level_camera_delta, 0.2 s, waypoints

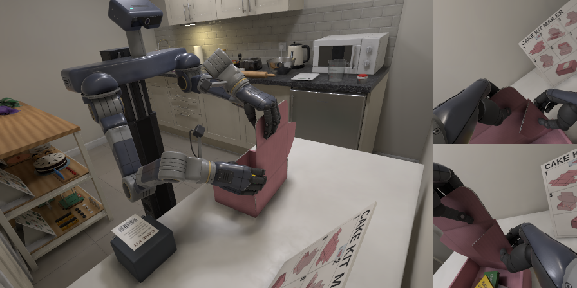R 66 395 590, 57 47 68, 77 -1 -64, 7, tips 16 46 118, 21 68 124, 4 69 124, -12 71 122, -27 73 109. L 104 289 610, 17 98 -13, -75 21 62, 0, tips 15 -40 124, 21 -51 124, 5 -51 125, -14 -51 122, -28 -52 109. Base. Camera 546, -5 45 89, 99 11 0

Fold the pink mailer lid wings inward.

R505501507500499500493t499492504i500494499m500497500r500494500l500495500 L499505498500499500500t506462478i498518490m500509496r502508496l501503499 B500500500
